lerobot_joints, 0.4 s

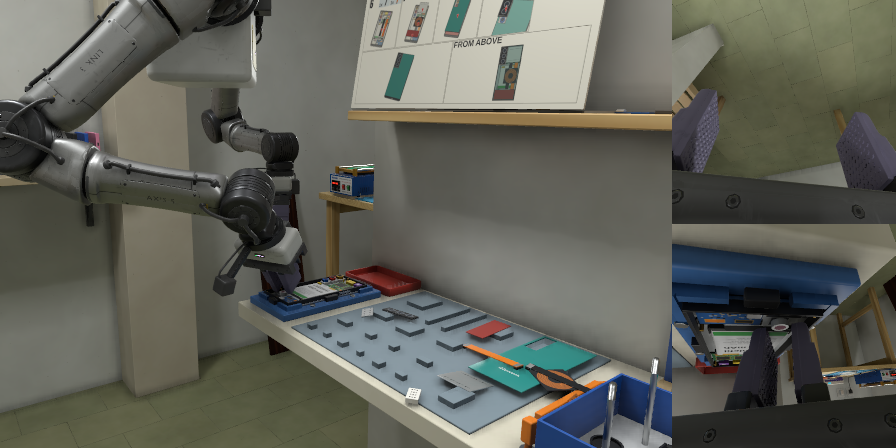R joints -52 10 14 131 48 -65 -68, 140 -259 37, 31 44 -84, -82 57 0, 16. L joints -19 52 -45 139 17 -86 62, 140 235 49, 0 0 -100, 0 100 0, 94. Torso joints 460. Base. Camera 122 -1128 314, 11 97 -21, 99 -11 1
{"right_j1.pos": -51.8, "right_j2.pos": 10.2, "right_j3.pos": 13.7, "right_j4.pos": 130.8, "right_j5.pos": 47.8, "right_j6.pos": -65.4, "right_j7.pos": -67.9, "right_grip.pos": 16, "left_j1.pos": -19.1, "left_j2.pos": 51.9, "left_j3.pos": -45.2, "left_j4.pos": 138.6, "left_j5.pos": 17.0, "left_j6.pos": -86.3, "left_j7.pos": 61.8, "left_grip.pos": 100, "t1.pos": 459.6, "forward.pos": 0.0, "left.pos": 0.0, "turn_left.pos": 0.0}

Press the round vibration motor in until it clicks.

{"right_j1.pos": -52.3, "right_j2.pos": 10.5, "right_j3.pos": 14.1, "right_j4.pos": 132.7, "right_j5.pos": 47.9, "right_j6.pos": -66.4, "right_j7.pos": -66.7, "right_grip.pos": 16, "left_j1.pos": -19.1, "left_j2.pos": 51.9, "left_j3.pos": -45.2, "left_j4.pos": 138.6, "left_j5.pos": 17.0, "left_j6.pos": -86.3, "left_j7.pos": 61.8, "left_grip.pos": 100, "t1.pos": 459.6, "forward.pos": 0.0, "left.pos": 0.0, "turn_left.pos": 0.0}
